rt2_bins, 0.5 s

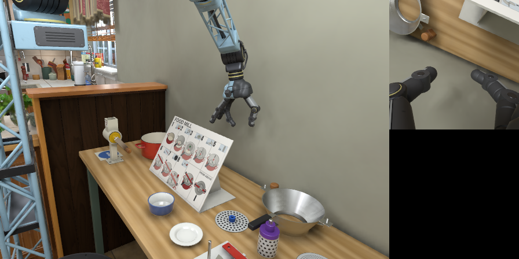R 713 -318 307, 14 -14 -98, -36 92 -19, 60, tips 0 -43 176, 30 125 157, 0 41 178, -30 125 157. Camera -10 -1066 592, 52 80 -30, 84 -54 3

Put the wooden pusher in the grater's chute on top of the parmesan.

0 153 51 76 153 125 155 155 128 128 128 128 128 128 128 128 128 128 128 128
